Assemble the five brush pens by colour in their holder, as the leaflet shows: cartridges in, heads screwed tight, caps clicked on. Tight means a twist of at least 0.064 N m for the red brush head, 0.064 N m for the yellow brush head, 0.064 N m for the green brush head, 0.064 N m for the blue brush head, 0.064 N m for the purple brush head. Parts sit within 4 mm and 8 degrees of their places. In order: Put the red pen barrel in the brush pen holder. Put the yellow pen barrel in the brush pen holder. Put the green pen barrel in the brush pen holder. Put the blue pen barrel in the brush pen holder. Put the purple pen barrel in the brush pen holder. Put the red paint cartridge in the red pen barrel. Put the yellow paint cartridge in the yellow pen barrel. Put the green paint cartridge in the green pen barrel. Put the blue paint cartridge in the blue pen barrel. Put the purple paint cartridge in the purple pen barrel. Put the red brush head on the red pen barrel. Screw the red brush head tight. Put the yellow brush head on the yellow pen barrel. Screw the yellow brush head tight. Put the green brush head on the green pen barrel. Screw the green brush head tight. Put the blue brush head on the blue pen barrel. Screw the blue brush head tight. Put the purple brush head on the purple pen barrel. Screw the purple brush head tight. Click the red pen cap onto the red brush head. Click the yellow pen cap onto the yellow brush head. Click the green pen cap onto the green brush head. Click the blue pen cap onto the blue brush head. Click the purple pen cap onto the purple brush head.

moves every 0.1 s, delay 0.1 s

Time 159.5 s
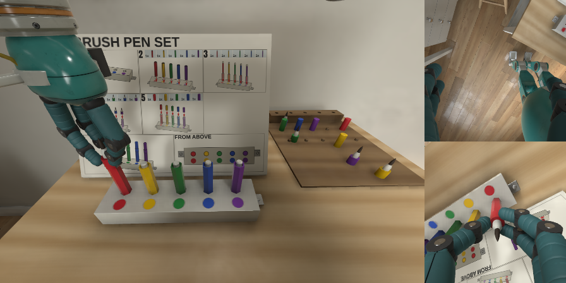C536 R462538291501600500411501545008t500487645i512512646m488512646e535481305 L398465237499600500592501540126t500575645i512426647m488426647e395416163 E476537

R499501500500556500500
R499501500500557500500
R499501500500557500500
R499501500500557499500
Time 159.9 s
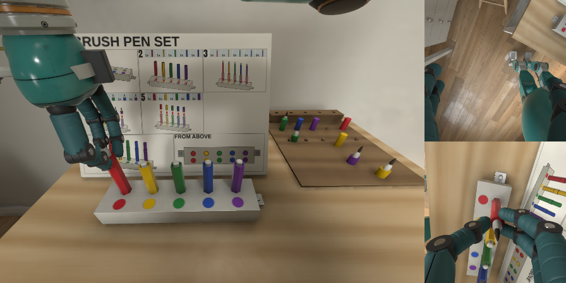C536 R461537291501600500484501599008t500487645i512512646m488512646e534484304 L398465237499600500592501540126t500575645i512426647m488426647e395416163 E476537

R499501500500556499500
R499501501501555500500e499507497
R499501501501551500500
R499501501500543500500
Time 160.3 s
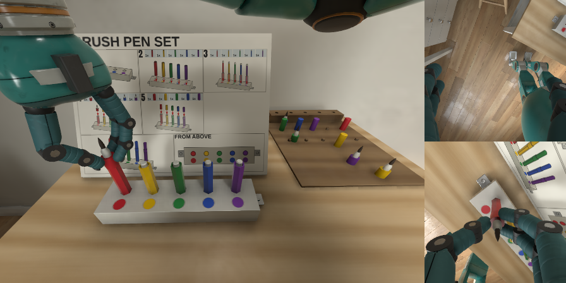C536 R461537291501600500562499579008t500487645i512512646m488512646e534488302 L398465237499600500592501540126t500575645i512426647m488426647e395416163 E476537

R500501501500525500500
R500501500500509500500
hold
R500501500
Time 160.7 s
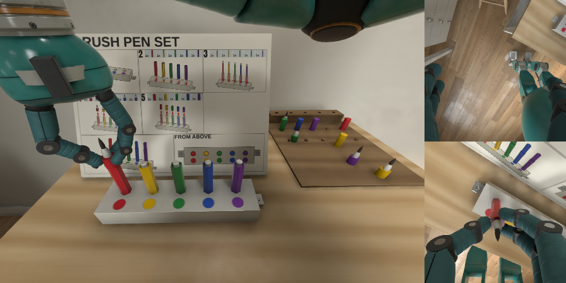C536 R461538291501600500583500555008t500487645i512512646m488512646e533491302 L398465237499600500592501540126t500575645i512426647m488426647e395416163 E476537

Rt500511496i500492497m500490496
Rt500504499i500497499m500496499
R500500500t500499500i500501500m500501500
R500499500t500498500i500502500m500502500
R500499500500496500500t500497500i500503500m500503500
R500496500500483500500t500496500i500504500m500504500
R500494500500467500500m500504500
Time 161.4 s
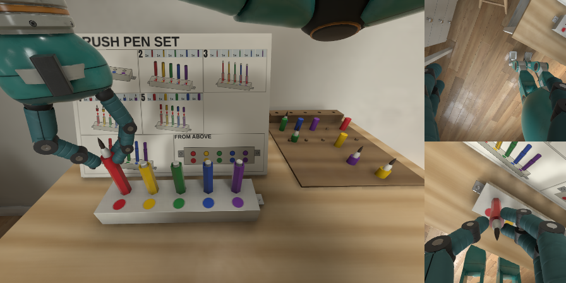C536 R461537291501600500582500557014t500484646i512515647m488514647e533491302 L398465237499600500592501540126t500575645i512426647m488426647e395416163 E476537

R500494499500455500500m500503500
R501496499500448500500m500502500
R501498500500446500500i500501500e502487505
R501499500499446500500
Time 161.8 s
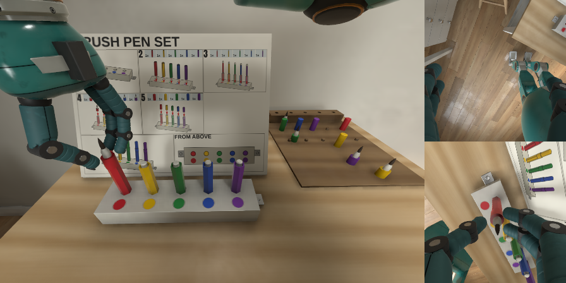C536 R461535291501600500525500597020t500481646i512518647m488518647e533487303 L398465237499600500592501540126t500575645i512426647m488426647e395416163 E476537

R501500500499446500500
R501500501500446500500
R501500501500445501500
R501500501499445500500
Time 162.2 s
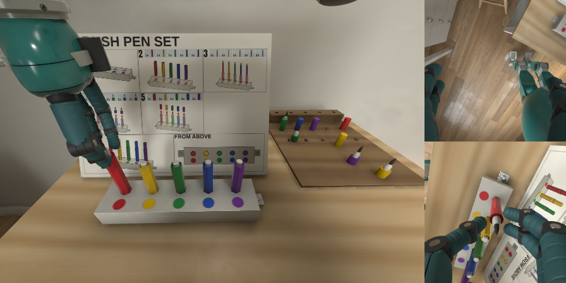C536 R461535291501600500457500590021t500481646i512518647m488518647e534482304 L398465237499600500592501540126t500575645i512426647m488426647e395416163 E476537

R501500501499446500500
R500500501500446500500e501491502
R500500501500446500500
R500500501500445500500
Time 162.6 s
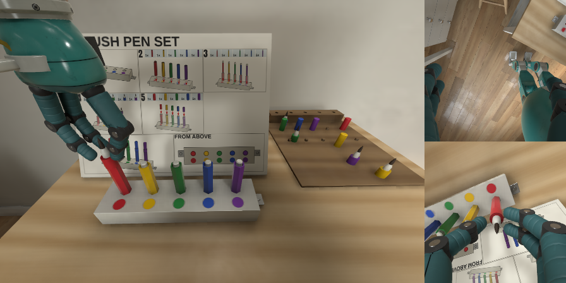C536 R462535291501600500402501521021t500481646i512518647m488518647e535480305 L398465237499600500592501540126t500575645i512426647m488426647e395416163 E476537

R500500501499445500500
R500500501499445500500
R500500501500446500500
R499500501500446500500e500492501
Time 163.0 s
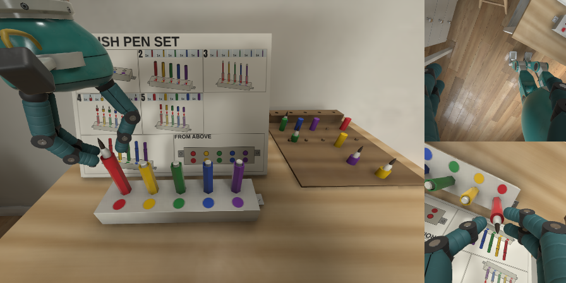C536 R462535291501600500412501452021t500481646i512518647m488518647e534477306 L398465237499600500592501540126t500575645i512426647m488426647e395416163 E476537

R499500500500446500500
R499500501500446500500
R499502500499445500500
R498503500499447500500
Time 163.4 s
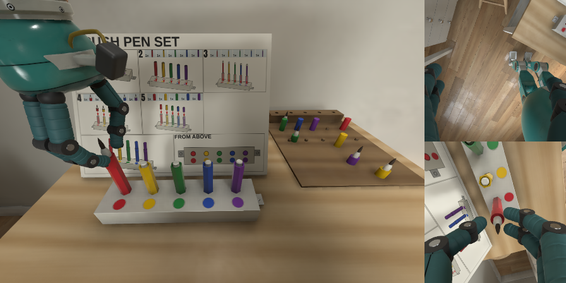C536 R461535292501600500474500404021t500481646i512518647m488518647e534475306 L398465237499600500592501540126t500575645i512426647m488426647e395416163 E476537

R499505499500451501500
R499506499500459501500
R500505500500475500500
hold
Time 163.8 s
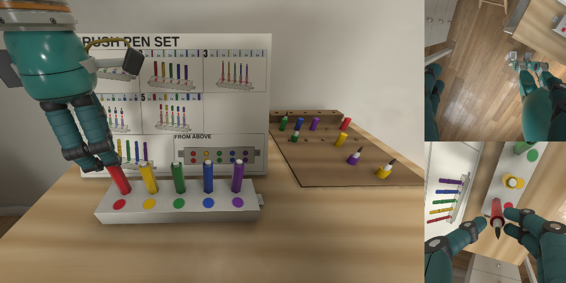C536 R461537292501600500547499412021t500481646i512518647m488518647e534475306 L398465237499600500592501540126t500575645i512426647m488426647e395416163 E476537

hold
hold
Rt500506500i500495500m500495500
hold
Rt500506500i500495500m500495500
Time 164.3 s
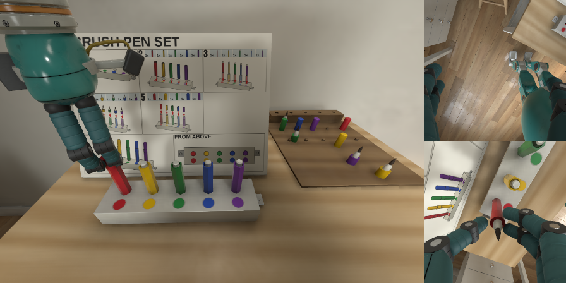C536 R461537292501600500550499413016t500483646i512516647m488516647e534475306 L398465237499600500592501540126t500575645i512426647m488426647e395416163 E476537

Ri500495500m500494500
Rt500504498i500497499m500497499
Rt500510496i500493497m500493497
Rt500516492i500489495m500489495
Rt500517492i500488495m500488495
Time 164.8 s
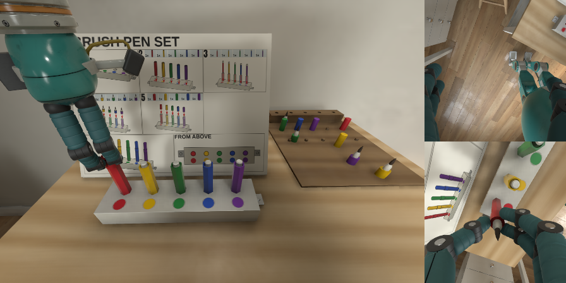C536 R461537292501600500550499413010t500486646i512513647m488513647e534475306 L398465237499600500592501540126t500575645i512426647m488426647e395416163 E476537

R500500500500508500500i500488495m500488495
R500501500500523500500e500499500
R501501500500537500500
R501501500500545500500
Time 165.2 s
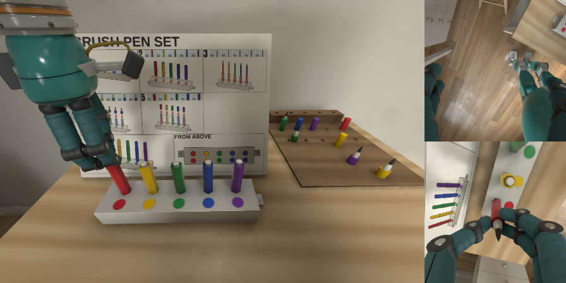C536 R461538292501600500529499404009t500487645i512513646m488513646e534475306 L398465237499600500592501540126t500575645i512426647m488426647e395416163 E476537

R501501500500548500500
R501501500500551500500
R501501500500551499500
R501501499500550499500
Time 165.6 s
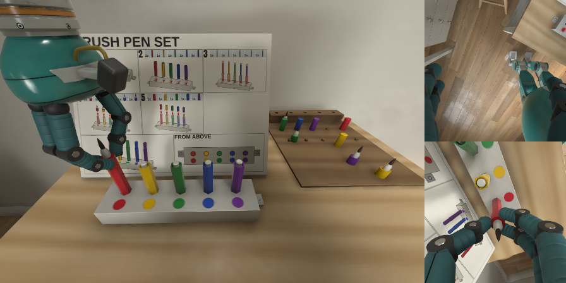C536 R461538292501600500458500409009t500487645i512513646m488512646e535477306 L398465237499600500592501540126t500575645i512426647m488426647e395416163 E476537

R501501499501550500500e500502500
R501501499501551500500
R500501500500551500500
R500501499500551500500
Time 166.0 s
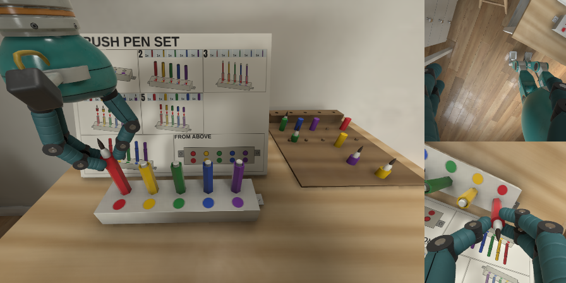C536 R462538291501600500408501462008t500487645i512513646m488512646e535479305 L398465237499600500592501540126t500575645i512426647m488426647e395416163 E476537

R500500499500550500500
R500501499500550500500
R500501500500548500500
R499500500500543499500e499503498
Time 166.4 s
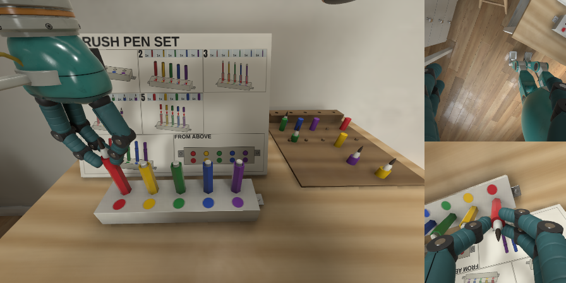C536 R462538291501600500406501534008t500487645i512512646m488512646e535482305 L398465237499600500592501540126t500575645i512426647m488426647e395416163 E476537

R499500500500532499500
R500500501500515500500i500492497m500486494
hold
hold
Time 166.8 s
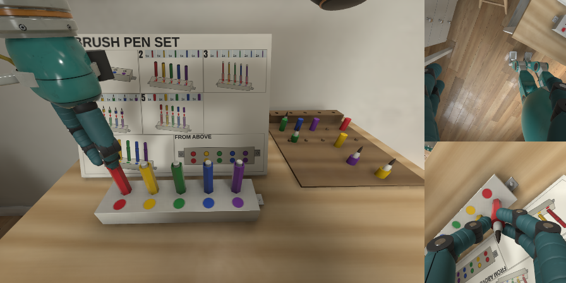C536 R462538290501600499424501565008t500487645i512509645m488514647e534483304 L398465237499600500592501540126t500575645i512426647m488426647e395416163 E476537

R500500501500512500500
R500500501500524500500
R500500501500530500500i500495498m500484494
R500500501501528499500
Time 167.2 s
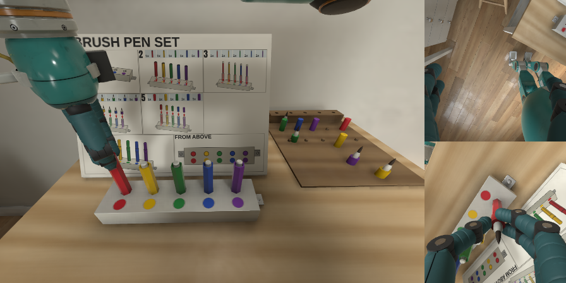C536 R461538290501600499441501581007t500488645i512508645m488515647e535484304 L397465237499600500592501540126t500575645i512426647m488426647e395416163 E476537

R501500501501517499500i500498499m500482493
R501500501500507500500
hold
hold
